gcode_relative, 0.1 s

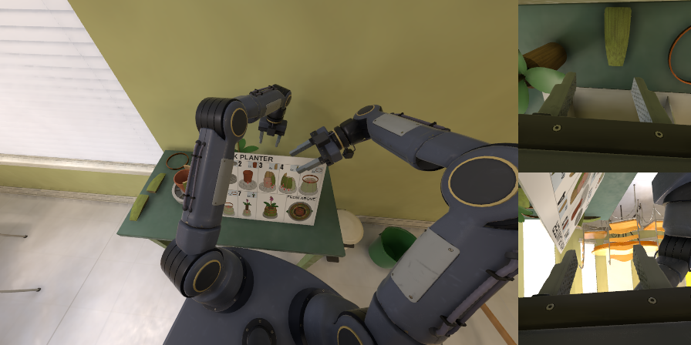R 428 41 317, -41 71 -57, -86 -50 0, 63. L 613 193 189, -1 12 -99, 16 -98 -12, 63. Base. Camera 43 27 736, 57 21 -80, 35 -94 0

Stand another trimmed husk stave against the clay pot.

T1 G91 G1 X0.1 Y-0.4 Z0.0
T2 G91 G1 X8.6 Y-3.4 Z-17.7 A0.4 B-0.3 C1.1 S63.1
